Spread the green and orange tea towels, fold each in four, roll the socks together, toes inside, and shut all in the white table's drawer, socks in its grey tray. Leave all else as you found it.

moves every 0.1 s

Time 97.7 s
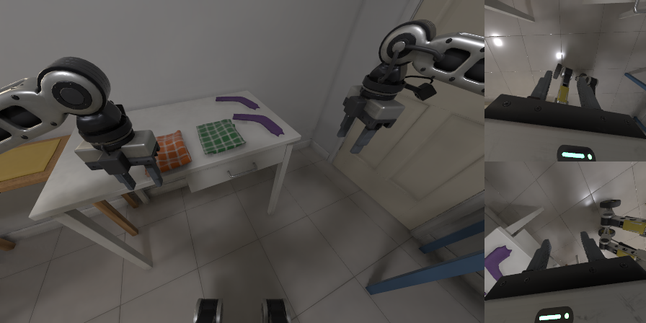C545 R571571335499600500507500400058e615526278 L446578306500600500599500516049e384543274 E500545

B499500490
R499500501 L499500500 B506500497
R499500502 L499500501500499500500 B518500497
B530500493
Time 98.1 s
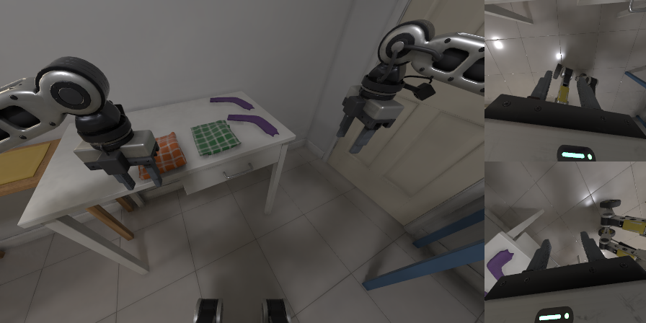C545 R571571335500600500507500400058e615526279 L446578306500600500599500516049e384543274 E500545

L500501502500500500500 B541500489
B550500486
B558499485
B562499484
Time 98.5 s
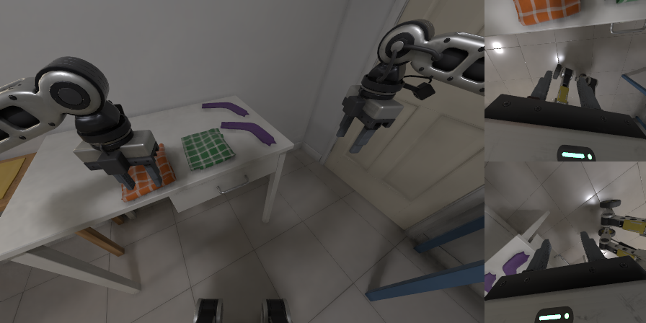C545 R571571335500600500507500400058e615526279 L446578306500600500599500516049e384543273 E500545

B564499483
B564499483
B561499484
B555499486
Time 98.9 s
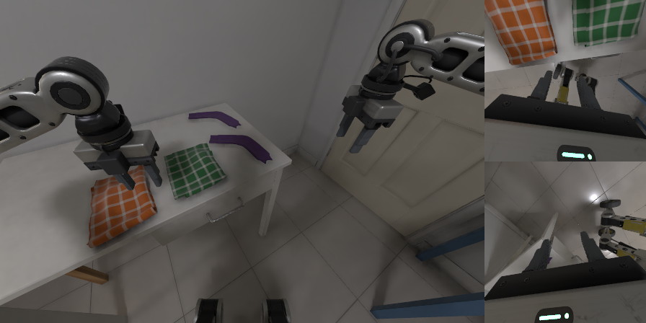C545 R571571335500600500507500400058e615526278 L445578306500600500599500516049e384543273 E500545

B547499487
B538500490
B527500493
B515500496
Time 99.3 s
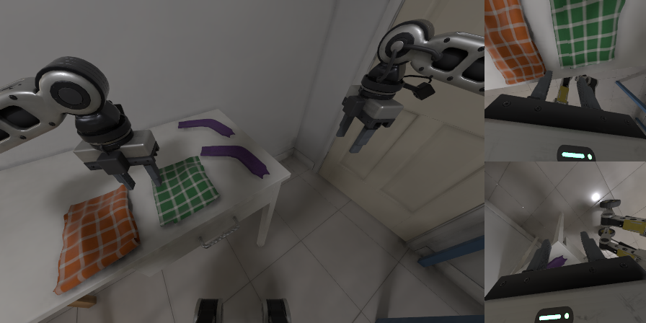C545 R571571335500600500507500400058e614526278 L445579306500600500599500516049e384543273 E500545

B505500501
B503500511
B506500525
B511500539
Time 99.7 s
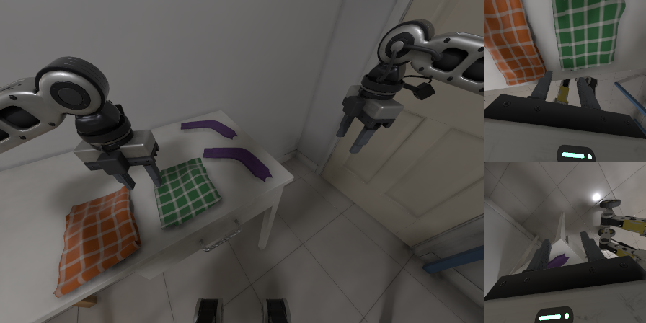C545 R571571335499600500507500400058e614526281 L445578306500600500599500516049e383543272 E500545

R499501501500499499500 L499501500 B515501552
B518501561
R498500501 L499500500 B520501568
B521501572
